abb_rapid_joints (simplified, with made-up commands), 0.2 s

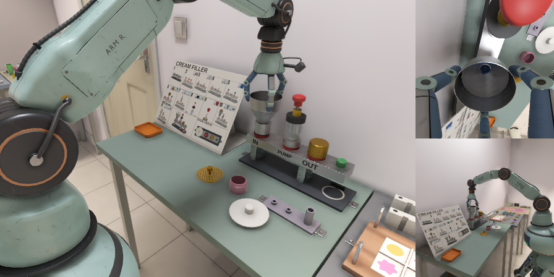R joints 22 41 62 4 70 -166, 579 -228 228, 2 1 -100, -81 59 -1, 95, tips 0 -55 147, 49 28 147, -47 27 147. Torso joints 285. Base. Camera -219 -378 519, 81 35 -48, 40 -92 0
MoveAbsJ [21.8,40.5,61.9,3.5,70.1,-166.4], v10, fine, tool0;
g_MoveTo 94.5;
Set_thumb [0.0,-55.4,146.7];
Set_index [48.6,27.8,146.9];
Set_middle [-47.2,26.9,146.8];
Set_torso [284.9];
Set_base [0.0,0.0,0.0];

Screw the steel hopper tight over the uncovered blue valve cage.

MoveAbsJ [21.7,40.3,62.3,3.5,69.9,-166.3], v10, fine, tool0;
g_MoveTo 79.6;
Set_thumb [0.0,-34.8,144.6];
Set_index [22.0,13.0,142.2];
Set_middle [-19.9,11.2,141.6];
Set_base [-0.1,0.0,0.0];
